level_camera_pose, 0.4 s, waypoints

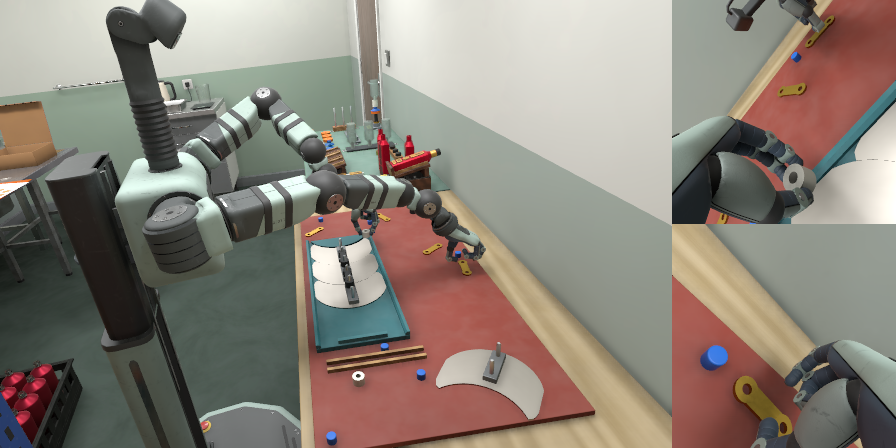R 272 604 977, 0 100 0, 100 0 -4, 21, tips 13 16 91, 14 63 91, 5 37 62, -8 34 56. L 28 557 1110, 0 100 0, -99 0 -11, 14, tips 12 -25 104, 21 -52 106, 5 -51 105, -8 -34 50. Base. Camera 1434, -4 43 90, 99 10 0
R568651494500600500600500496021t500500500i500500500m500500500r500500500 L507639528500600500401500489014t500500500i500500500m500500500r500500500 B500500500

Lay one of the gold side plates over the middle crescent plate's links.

Rt500499500m500499500r500501500 L489633524500600500401500489000t502488497i498507497m500504498r500498498
